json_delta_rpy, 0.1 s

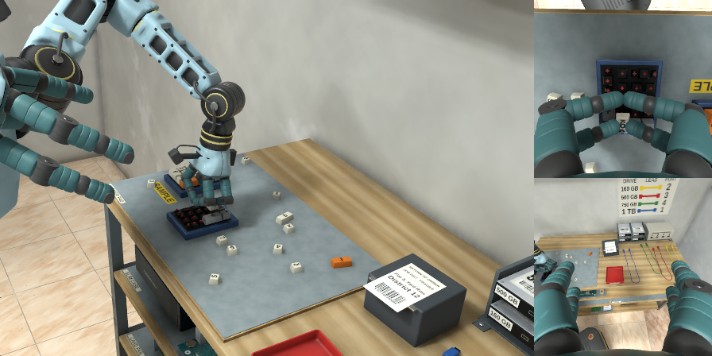R 430 -33 464, 48 74 -48, 84 -55 -1, 112, tips 19 -66 131, 19 66 131, -19 66 131, -19 -66 131. L 191 487 52, -10 -17 -98, -88 48 0, 0, tips 19 7 108, 19 -7 108, -19 -11 109, -19 11 109. Base. Camera 805 -400 705, -41 78 -48, 87 49 5

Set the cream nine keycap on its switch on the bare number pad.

{"left": {"position": {"x": 0.1, "y": -0.9, "z": -3.6}}}
